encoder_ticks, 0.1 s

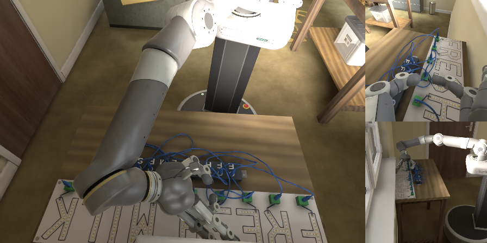R joints 16 83 31 30 -35 128 -80, 705 75 106, -42 68 -60, 85 53 -1, 23, tips 0 -24 158, 30 125 157, 0 22 160, -30 121 160. Torso joints 767. Base. Camera 892 53 645, -54 -19 -82, -35 94 2
2231,2991,2397,2389,1653,3507,1133,23,0,-24,158,30,125,157,0,22,160,-30,121,160,767,0,0,2048

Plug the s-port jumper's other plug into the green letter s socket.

2230,2993,2397,2386,1651,3510,1130,23,0,-24,158,30,125,156,0,22,161,-30,124,157,767,0,0,2048
